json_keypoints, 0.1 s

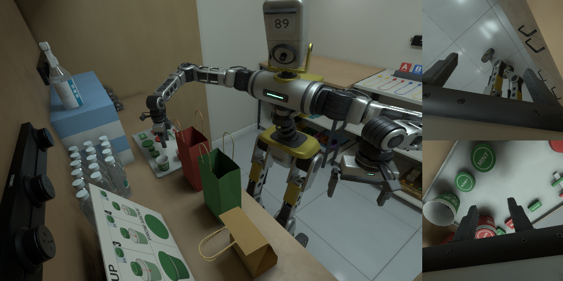R 457 -364 985, 0 1 -100, -68 -73 0, 49. L 291 395 1072, 0 0 -100, 50 -87 0, 110. Base. Camera 818 458 1574, -50 -65 -57, -74 66 -9
{"right": {"points": [457.0, -364.5, 1104.8, 480.4, -338.4, 984.9, 432.9, -388.9, 984.7]}, "left": {"points": [290.7, 395.5, 1192.1, 323.6, 339.0, 1072.3, 258.6, 451.6, 1072.0]}, "base": [0.0, 0.0, 0.000]}

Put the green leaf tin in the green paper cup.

{"right": {"points": [477.9, -416.2, 1102.8, 503.3, -393.5, 982.6, 450.8, -438.8, 983.0]}, "left": {"points": [290.8, 395.6, 1192.0, 323.6, 339.2, 1072.2, 258.7, 451.8, 1071.9]}}
